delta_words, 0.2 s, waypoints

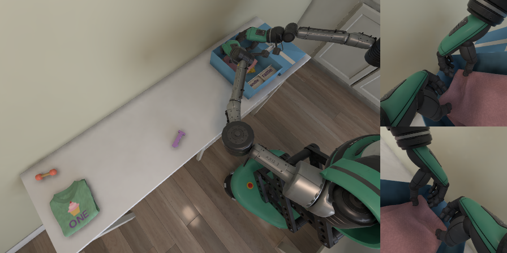R 260 683 670, -36 92 15, -86 -39 33, 25, tips 15 27 124, 21 67 125, 4 67 125, -12 68 122, -28 70 109. L 205 688 620, -2 97 25, 13 25 -96, 27, tips 15 -26 124, 21 -68 125, 4 -68 125, -13 -68 122, -27 -70 109. Base. Camera 759, 1 94 34, 100 -1 0

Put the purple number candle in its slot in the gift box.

R left 1 away 2 tipaway 1 cw 2 tipleft 2 open 6t500497500i500503500m500504500r500504500l500503500 L left 1 up 1 away 1 tipaway 5 ccw 1 tipleft 1 open 5t500502500i500498500m500498500r500498500l500498500 B500500500
